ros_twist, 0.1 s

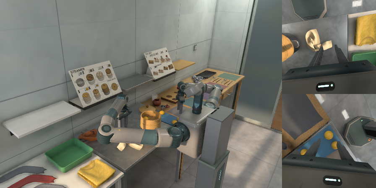R 430 -412 120, 0 1 -100, -73 68 0, 70. L 500 277 198, -1 0 -100, -4 100 0, 50. Base. Camera -549 1257 1126, 61 -68 -40, -74 -67 1

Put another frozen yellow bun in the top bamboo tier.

right_twist: {linear: {x: -0.002, y: -0.011, z: -0.100}, angular: {x: 0.00, y: 0.00, z: 0.00}}
right_gripper: {position: 0.070}
left_twist: {linear: {x: 0.000, y: 0.000, z: 0.000}, angular: {x: 0.00, y: 0.00, z: 0.00}}
left_gripper: {position: 0.050}
cmd_vel: {linear: {x: 0.000, y: 0.000}, angular: {z: 0.00}}
